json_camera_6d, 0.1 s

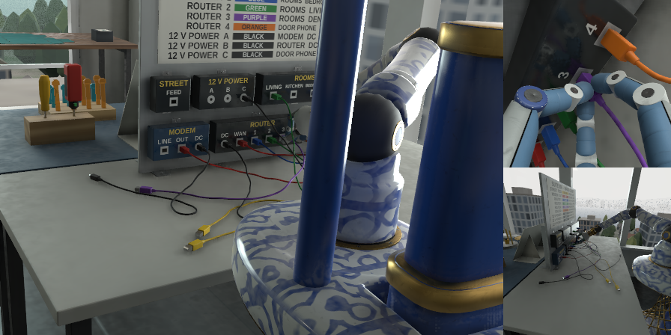R 106 -91 1639, -48 32 82, 28 94 -20, 3, tips 0 -2 142, 12 6 146, -13 5 146. Base. Camera 1315, 7 -95 -32
{"arm": {"position": [0.106, -0.091, 1.639], "rotation": [0.833, -0.139, 0.536, 0.284, 0.938, -0.198], "gripper": 0.003, "thumb": [0.000, -0.002, 0.142], "index": [0.012, 0.006, 0.146], "middle": [-0.013, 0.005, 0.146]}, "base": [0.000, 0.000, 0.000]}

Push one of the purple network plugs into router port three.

{"arm": {"position": [0.101, -0.092, 1.646], "rotation": [0.833, -0.139, 0.535, 0.282, 0.939, -0.196], "gripper": 0.007, "thumb": [0.000, 0.007, 0.136], "index": [-0.013, -0.006, 0.129], "middle": [0.012, -0.006, 0.130]}, "base": [0.000, 0.000, 0.001]}
